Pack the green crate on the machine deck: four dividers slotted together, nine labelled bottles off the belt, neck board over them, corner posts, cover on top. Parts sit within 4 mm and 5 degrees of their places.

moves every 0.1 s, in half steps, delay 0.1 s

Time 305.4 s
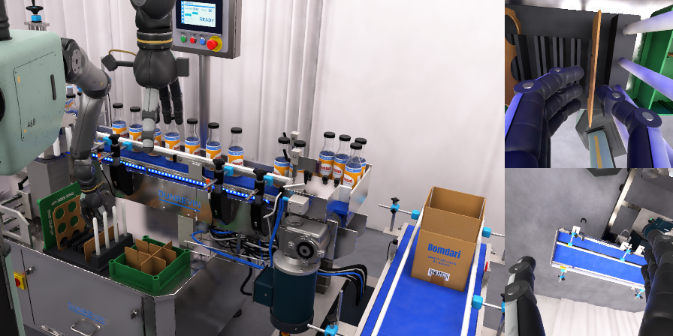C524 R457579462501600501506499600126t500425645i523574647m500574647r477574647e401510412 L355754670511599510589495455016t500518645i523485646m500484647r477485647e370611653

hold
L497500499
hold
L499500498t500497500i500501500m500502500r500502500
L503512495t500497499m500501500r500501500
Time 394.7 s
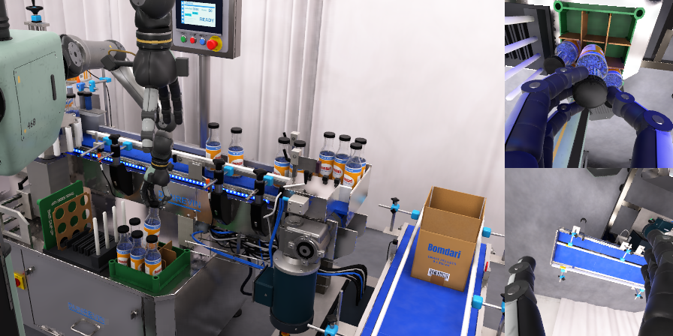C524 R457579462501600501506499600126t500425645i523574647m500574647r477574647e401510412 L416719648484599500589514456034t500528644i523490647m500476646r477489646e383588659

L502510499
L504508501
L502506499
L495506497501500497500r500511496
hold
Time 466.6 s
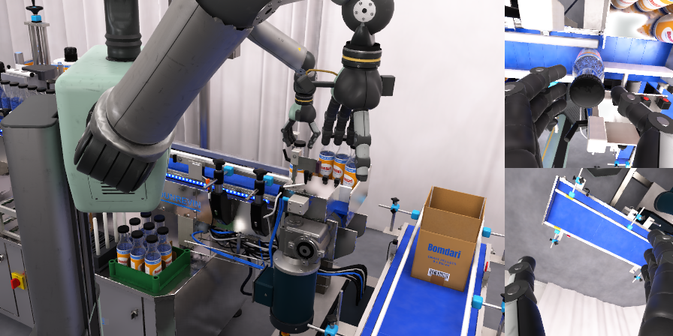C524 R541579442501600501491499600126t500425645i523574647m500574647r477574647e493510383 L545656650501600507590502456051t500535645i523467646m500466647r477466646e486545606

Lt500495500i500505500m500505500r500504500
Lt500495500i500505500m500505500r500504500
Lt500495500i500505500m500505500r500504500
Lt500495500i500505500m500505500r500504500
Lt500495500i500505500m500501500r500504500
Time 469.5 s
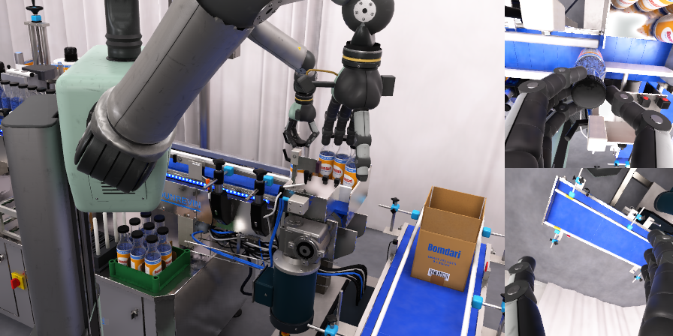C524 R541579442500600501491499600126t500425645i523574647m500574647r477574647e493510383 L545655650501600507590502456035t500527644i523489647m500475646r477487646e485544606

L493412498t500477492i500512495m500513496r500511495
L470414504t500477491i500513495r500512495
L442428511501500502500
L418454521499500504500
L404472528
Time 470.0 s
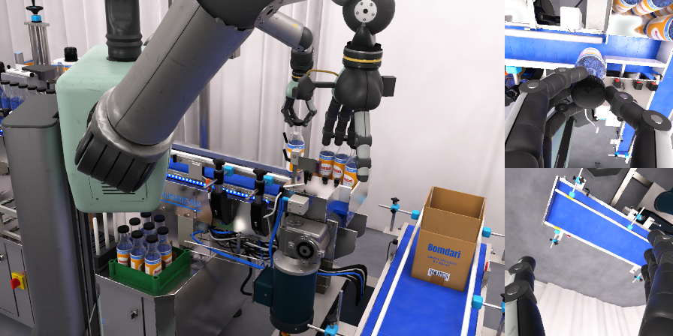C524 R541580441500600501491499600126t500425645i523574647m500574647r477574647e493510383 L539635652501600507590502455034t500526644i523489647m500475646r477487646e477532604

L399484531e430486523
L398486530
L398488528
L398486528
L399486525
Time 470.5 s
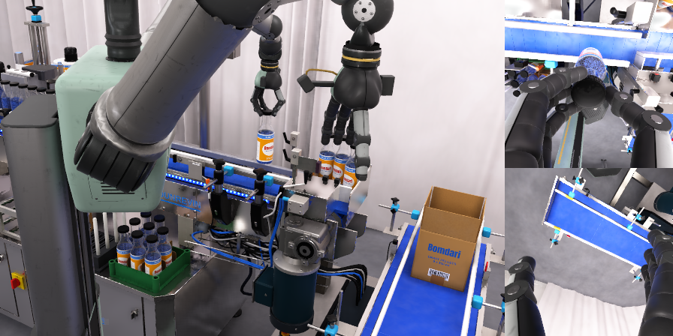C524 R541579442500600501491499600126t500425645i523574647m500574647r477574647e493510383 L512631661500600507590503456034t500526644i523489647m500475646r477487646e456526609

L397488526
L395488526
L396488524
L396488509
L396490497
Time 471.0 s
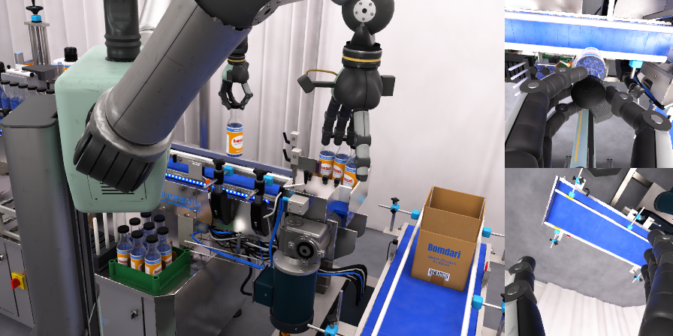C524 R541579442500600501491499600126t500425645i523574647m500574647r477574647e493510383 L484628668500600507589503455034t500526644i523489647m500475646r477487646e437522609

L393492481
L396496471
L399508468
L403524469
L410546471
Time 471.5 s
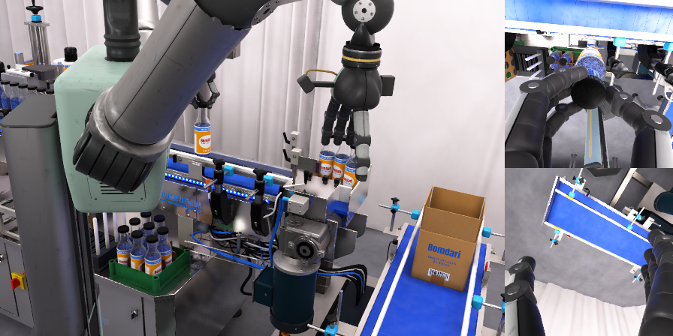C524 R541579441500600501491499600126t500425645i523574647m500574647r477574647e493510383 L456628664500600508589503455034t500526644i523489647m500475646r477487646e419517601

L422562475
L435576475
L446584476500496500500
L460590475500492500500
L475596477501488502500e492554539
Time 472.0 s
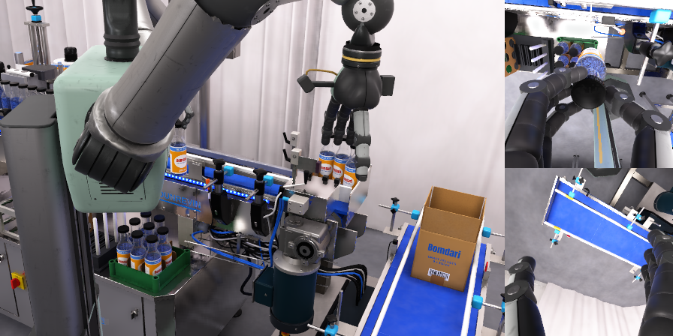C524 R541579442500600501491499600126t500425645i523574647m500574647r477574647e494510384 L436647657500600507590503457034t500526644i523489647m500475646r477487646e409522602

L489598478501484502500
L497600480500484500500
L500598481502484499500
L500600481502482499500
L499602484502484499500
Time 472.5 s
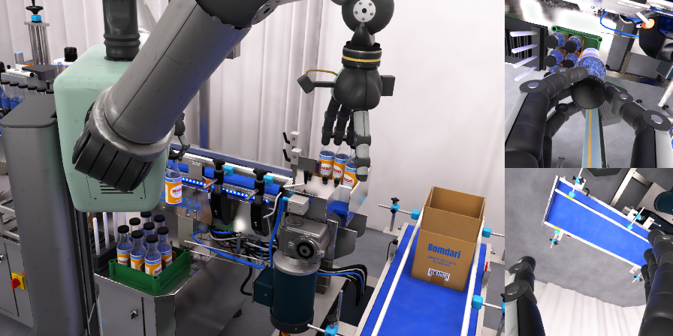C524 R541579442500600501491499600126t500425645i523574647m500574647r477574647e494510383 L433675652499600507595503470034t500526644i523489647m500474646r477487646e410538613

L497598491502488499500e524580534
L496596501
L495592510
L494582508
L497570505
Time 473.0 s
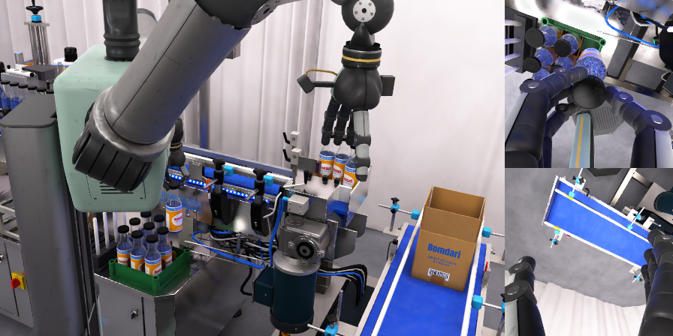C524 R541579442501600501491499600126t500425645i523574647m500574647r477574647e493510383 L433703651498600507598503478034t500526644i523489647m500474646r477487646e419560623

L498550501
L496530499
L496512499
hold
Lt500478492m500514495
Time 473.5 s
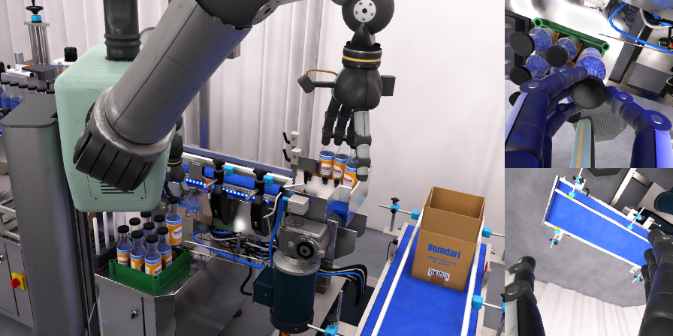C524 R541579442500600501491499600126t500425645i523574647m500574647r477574647e493510383 L432716653498600507598503478034t500526644i523489647m500474646r477487646e425571625

hold
hold
hold
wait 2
L499504498
L500510500501500497500
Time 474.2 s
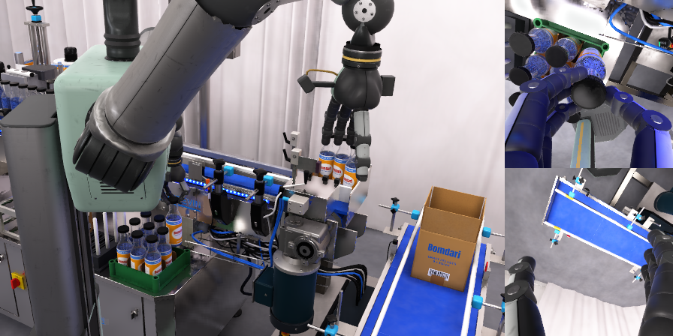C524 R541579442500600501491499600126t500425645i523574647m500574647r477574647e493510383 L433716653498600507598503478034t500526644i523489647m500475646r477487646e425571625

L500516500
L497518499
L495520497
L492522496
L492522494
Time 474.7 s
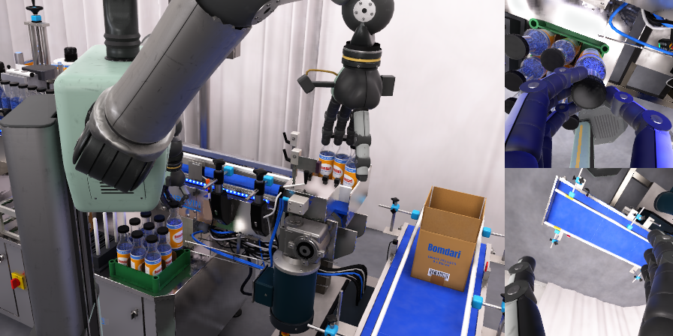C524 R541579442500600501491499600126t500425645i523574647m500574647r477574647e493510383 L433721653499600507598502478034t500526644i523489647m500475646r477487646e427576625

L492524496
L495526497
L499534496
L502542499503500501500
L504548499
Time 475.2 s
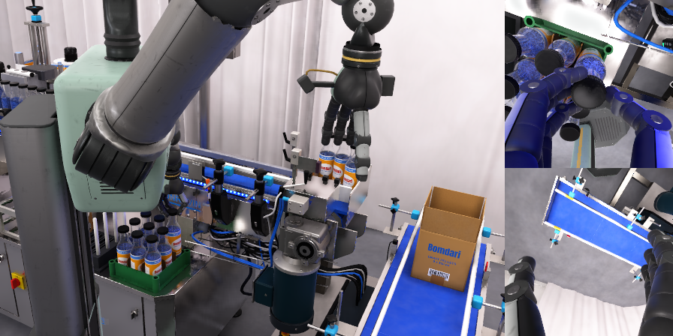C524 R541579442501600501491499600126t500425645i523574647m500574647r477574647e493510383 L431730652499600507598502478034t500526644i523489647m500475646r477487646e431584625

L504540499
L501526497
L499510498
hold
hold
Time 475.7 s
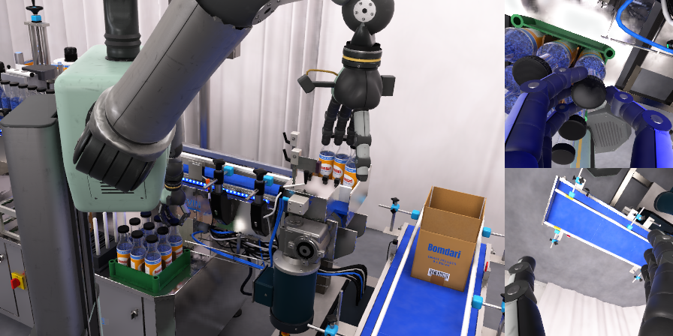C524 R541579442500600501491499600126t500425645i523574647m500574647r477574647e493510383 L432739653499600508598503479034t500526644i523489647m500475646r477487646e435594624

hold
hold
L499498498500498500500
hold
L499502496
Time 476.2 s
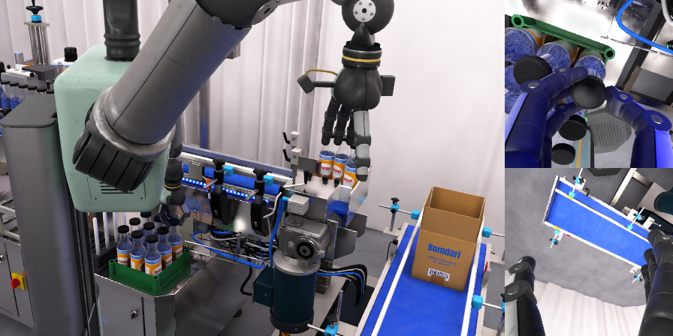C524 R541579442500600501491499600126t500425645i523574647m500574647r477574647e493510383 L432739653499600508598503479034t500526644i523489647m500475646r477487646e435594624

L497504499
hold
hold
hold
L499494496
L497490497
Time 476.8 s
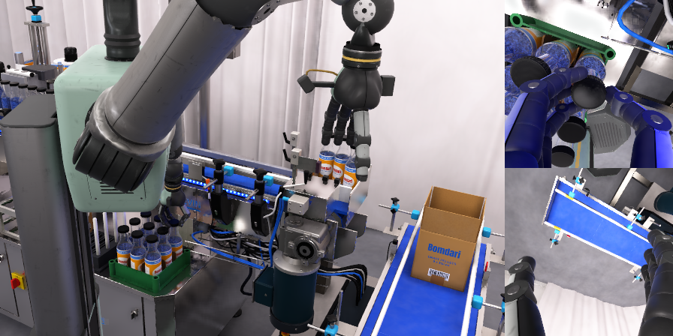C524 R541579442500600501491499600126t500425645i523574647m500574647r477574647e493510383 L432740653499600508598503479034t500526644i523489647m500475646r477487646e436595623

hold
L497496499
L497500499
L497502499
L499502496
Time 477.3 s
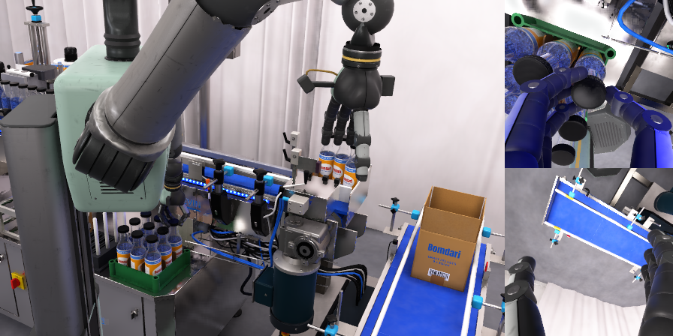C524 R541579442500600501491499600126t500425645i523574647m500574647r477574647e493510383 L432740653498600508598503479034t500526644i523489647m500475646r477487646e435595624

hold
L499498496498500501500
hold
hold
Lt500483495i500510496m500511497r500509496
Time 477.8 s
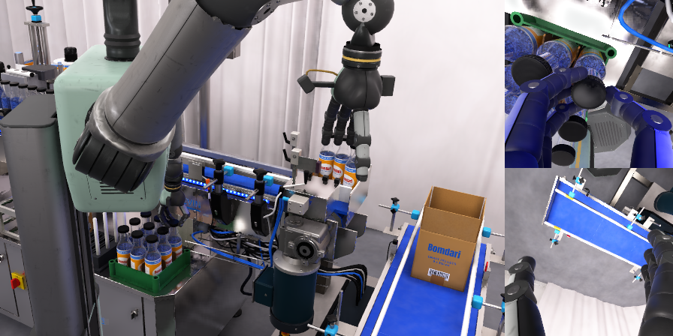C524 R541579442501600501491499600126t500425645i523574647m500574647r477574647e493510383 L432740652498600507598503479034t500526644i523490647m500475646r477487646e436595623

Lt500494499i500503499m500504499r500503499
Lt500501500i500499500m500499500r500499500
L497500499
Li500499500m500499500r500499500
Lt500500499m500499500r500499500
Lt500502500i500497500m500497500r500497500
Lt500507500i500491500m500493500r500490500
Lt500509500i500487499m500493500r500485500
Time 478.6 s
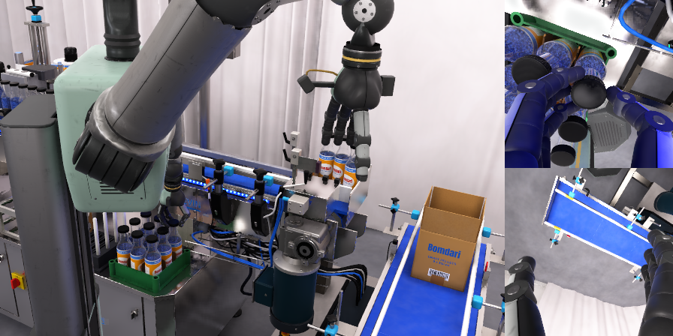C524 R541579442500600501491499600126t500425645i523574647m500574647r477574647e494510383 L432741652498600507598503479041t500530644i523486647m500471646r477484646e436596623

Lt500506500i500485499m500496500r500485500
Lt500502500i500489500r500492500
Lt500499500m500501500
Lt500498500m500502500
Lt500497500i500499500m500503500
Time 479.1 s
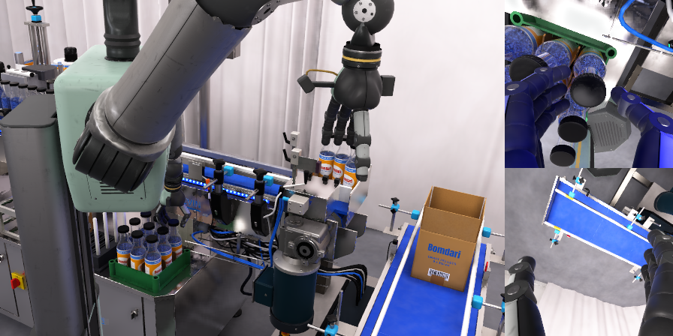C524 R541579442500600501491499600126t500425645i523574647m500574647r477574647e493510383 L432741652498600507598503479050t500535644i523470647m500467646r477470646e436596623

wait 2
L499494498
L499478498
L498458494
L492434482498496494500
L486416463492490490500
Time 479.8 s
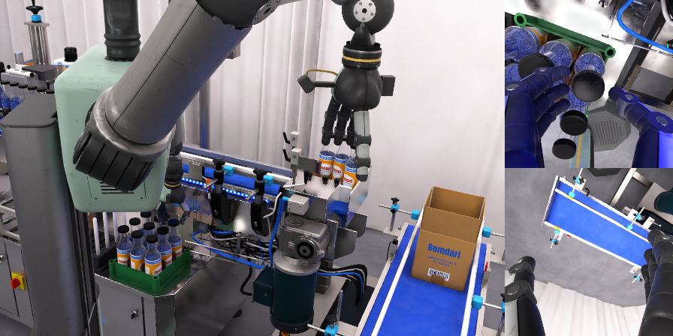C524 R541579442500600501491499600126t500425645i523574647m500574647r477574647e493510383 L432736652498600508598503479046t500533644i523470646m500469646r477470646e434591624

L479414442488486483500
L475422424486482477500e453424497
L472428416484480478500
L472430416484480476500
L470428417484480476500
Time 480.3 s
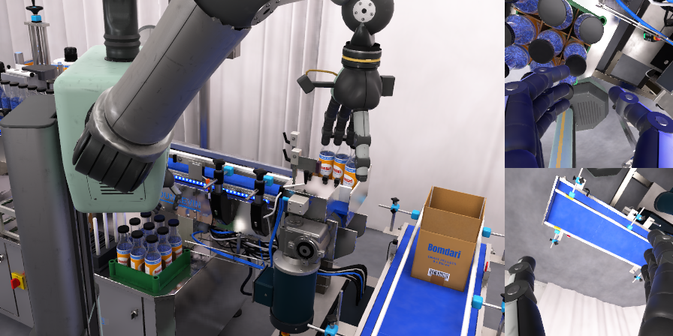C524 R541579442500600501491499600126t500425645i523574647m500574647r477574647e493510383 L427715636513599499599487494046t500533644i523470646m500469646r477470646e422568624

L470428417484480476500
L474434422486480477500
L475444432487484479500e494484496
L481458449489488485500e511498503
L489474468492492490500e516506505
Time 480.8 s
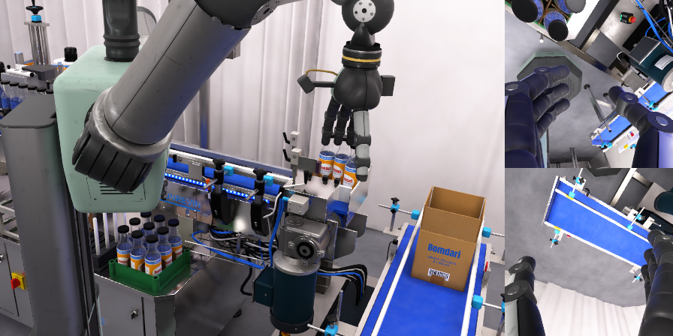C524 R541579441500600501491499600126t500425645i523574647m500574647r477574647e494510383 L421697615534593491593467514046t500533644i523470646m500469646r477470646e416556621

L495488485e509508503
hold
hold
hold
L494502506502506499500t500502500i500497500m500498500r500497500
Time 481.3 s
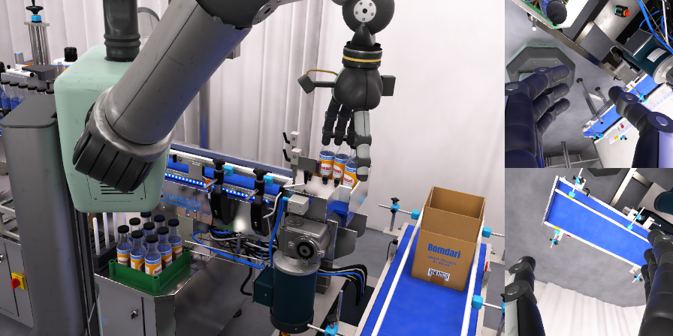C524 R541579442500600501491499600126t500425645i523574647m500574647r477574647e494510384 L420693611539592489591464518046t500533644i523470646m500469646r477470646e419557622

L491506518504514501500t500503500i500496500m500496500r500496500e512508504
L490512533508524504500e519512506
L487518544509530508500
L485522549511534507500
L485522549513536506500
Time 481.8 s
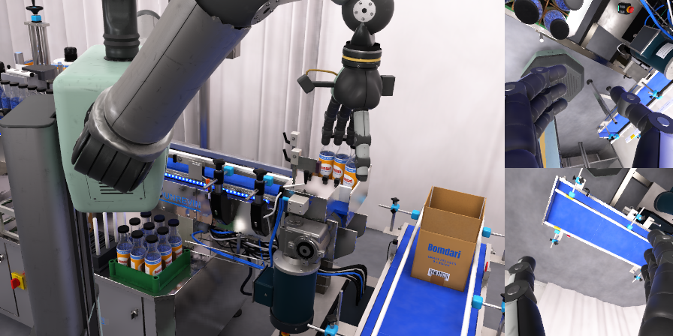C524 R541579442500600501491499600126t500425645i523574647m500574647r477574647e494510384 L418696618534593487594466502052t500535644i523466646m500466646r477466646e421559623

L482520548513536506500
L483520550511536507500
L485520549511534507500
L483522550513536508500
L483520550513536508500
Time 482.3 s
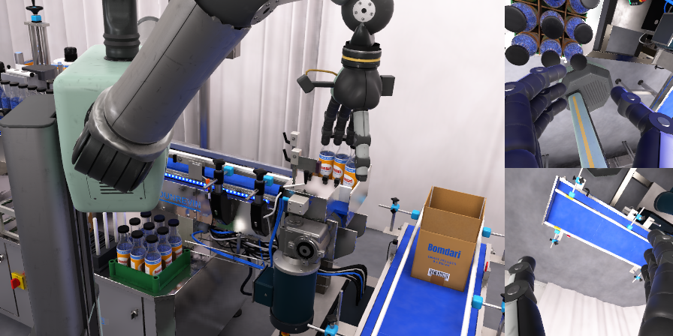C524 R541579442501600501491499600126t500425645i523574647m500574647r477574647e494510383 L414703632524596487590473466052t500535644i523466646m500465646r477466646e424564624

L485520551511536507500
L485520549511536507500
L483522550513534506500
L483520550513534506500
L483520550513536506500
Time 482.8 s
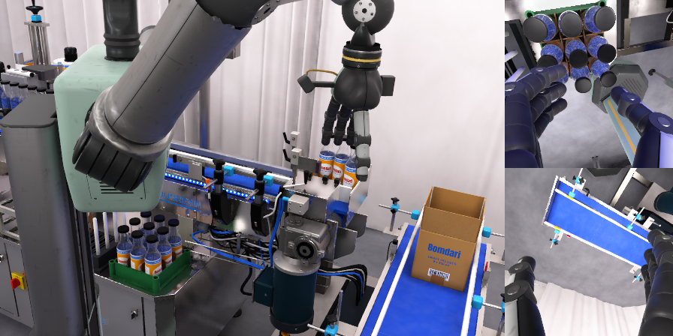C524 R541579442500600501491499600126t500425645i523574647m500574647r477574647e494510383 L409709647514599491575484435052t500535644i523466646m500465646r477466646e426571625

L485522549513536506500
L484524547513536508500
L485530549513536508500
L484538547511532507500
L487556536508524506500
